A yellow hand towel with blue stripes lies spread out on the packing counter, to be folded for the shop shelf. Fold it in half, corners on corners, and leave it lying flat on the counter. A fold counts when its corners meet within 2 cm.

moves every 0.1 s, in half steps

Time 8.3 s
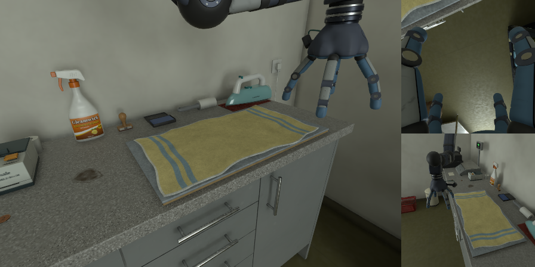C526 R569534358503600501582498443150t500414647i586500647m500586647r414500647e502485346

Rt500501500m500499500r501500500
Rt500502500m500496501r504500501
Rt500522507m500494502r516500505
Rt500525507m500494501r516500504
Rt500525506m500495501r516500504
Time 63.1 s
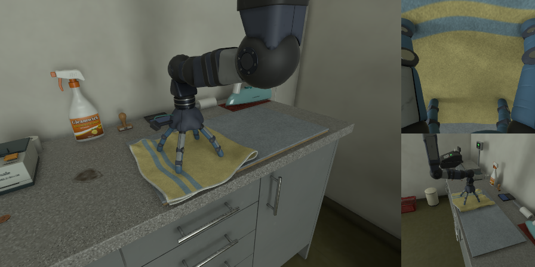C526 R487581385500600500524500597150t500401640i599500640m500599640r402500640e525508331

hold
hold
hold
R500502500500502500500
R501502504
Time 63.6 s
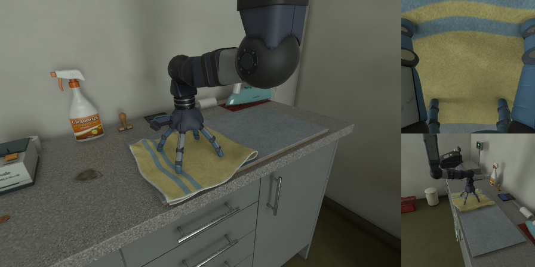C526 R487581385500600500525500597150t500401640i599500640m500599640r402500640e525508331

R499502510500502500500
R497502516500504500500
R494502519
R494502519500504500500
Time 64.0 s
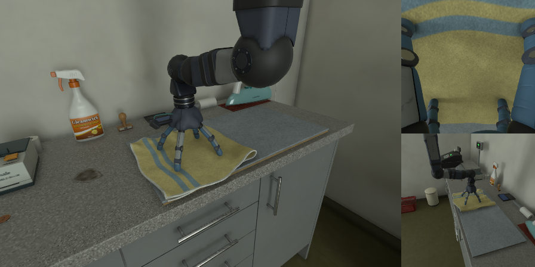C526 R486581388500600500526500596150t500401640i599499640m500599640r401500640e523508333

R496502520500504500500
R497502518500504500500
R498502514500504500500
R497502510
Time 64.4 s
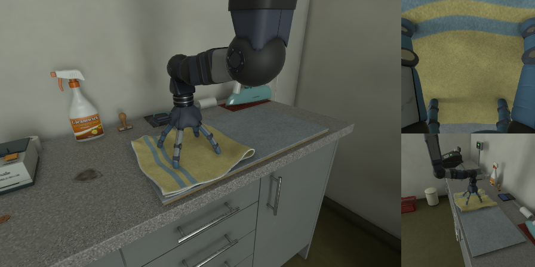C526 R485581391500600500529500596150t500401640i599499640m500599640r401500640e521508335

R498496506
R499486504
R499470502
R500456500
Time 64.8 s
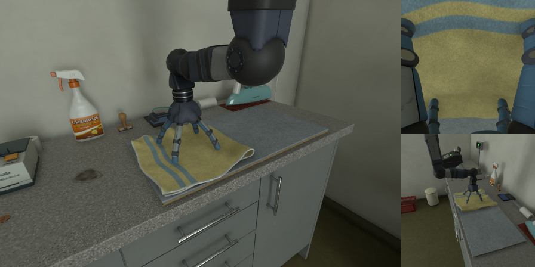C526 R485577391500600500529500596150t500401640i598500640m500599640r402500640e521508335

R501452498
R500470500
hold
hold
R498500499
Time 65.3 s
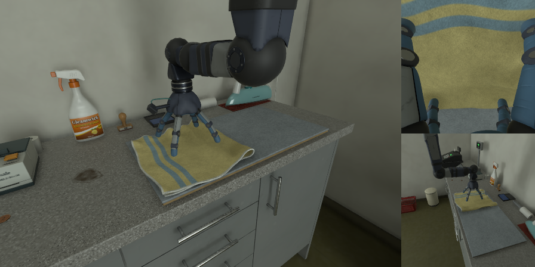C526 R485571391500600500529500596150t500401640i598500640m500599640r402500640e521508335

R490498499504498501500
R471496499507496504500
R444492497512492510500
R414486492518488516500
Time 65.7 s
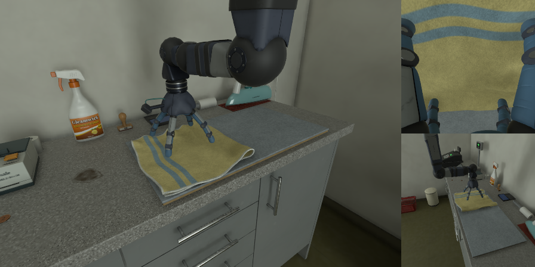C526 R479570391497600505526496596150t500401640i598500640m500599640r402500640e521508335

R393482479520486523500
R377474466520484529500
R366468446519482533500
R364462426516482536500
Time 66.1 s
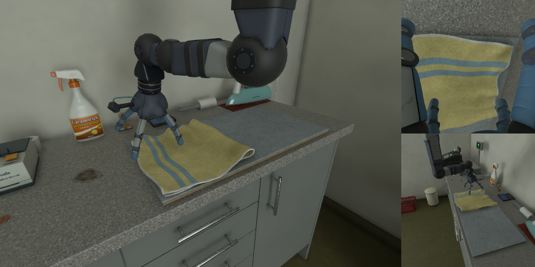C526 R453565385476596518517486598150t500401640i598500640m500599640r402500640e522508334

R372458412510482537500
R391458407506482535500
R412460412503482532500
R439470427499486525500
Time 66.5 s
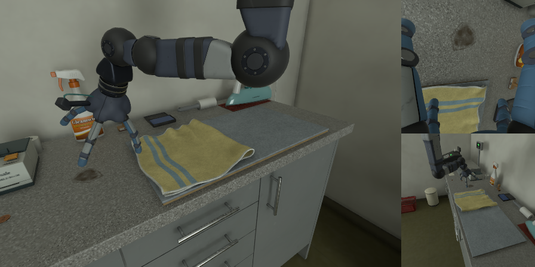C526 R431557369454587519509483598150t500401640i598500640m500599640r402500640e522508333

R461478450499490516500
R483490474499494510500
R495498490499498504500
R500500500
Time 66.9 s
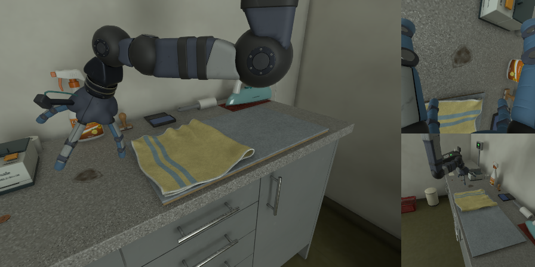C526 R424553360445582515505485599150t500401640i598500640m500599640r402500640e523508333

hold
hold
hold
R500500500
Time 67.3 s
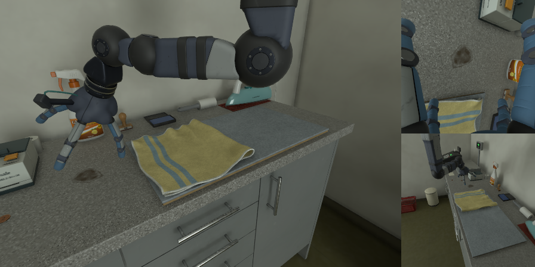C526 R424553360445582515505485599150t500401640i598500640m500599640r402500640e523508333

hold
hold
hold
hold
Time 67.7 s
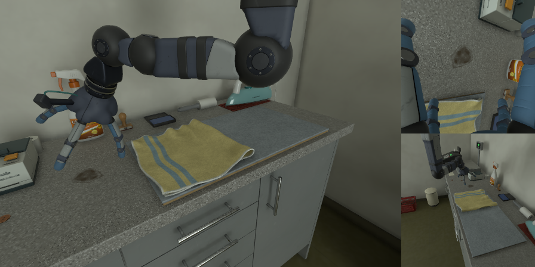C526 R424553360445582515505485599150t500401640i598500640m500599640r402500640e523508333

hold
hold
hold
hold
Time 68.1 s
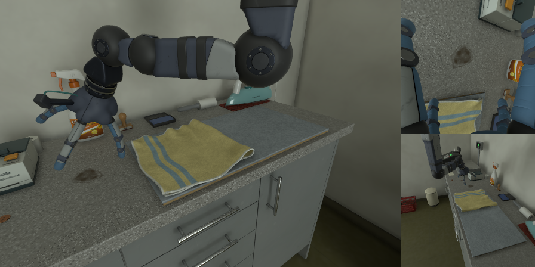C526 R424553360445582515505485599150t500401640i598500640m500599640r402500640e523508333

done
